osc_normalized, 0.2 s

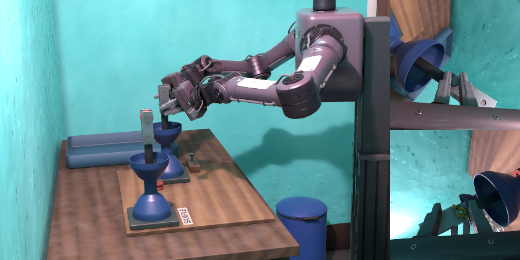R 571 61 254, 38 89 -25, -36 -10 -93, 42. L 547 127 247, 82 -42 -38, 48 16 86, 12. Base. Camera 259 1987 683, 10 -96 -26, -99 -10 -3

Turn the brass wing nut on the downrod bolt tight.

[-0.069, -0.010, 0.073, 0.003, -0.023, 0.009, 0.24, 0.000, 0.000, 0.000, 0.000, 0.000, 0.000, 1.00, 0.000, 0.000, 0.000]
